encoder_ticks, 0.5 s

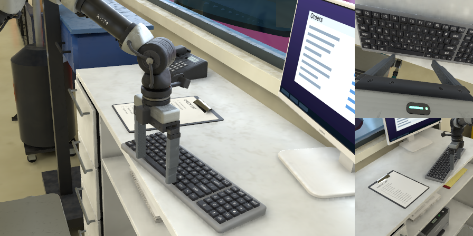R joints 34 34 -5 88 3 58 -51, 457 -330 42, 0 0 -100, 21 -98 0, 128. Torso joints 279. Camera 143 -1201 580, 36 84 -41, 93 -37 3
2429,2437,1991,3045,2084,2712,1462,128,279

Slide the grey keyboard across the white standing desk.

2429,2451,1992,3058,2085,2684,1463,128,279
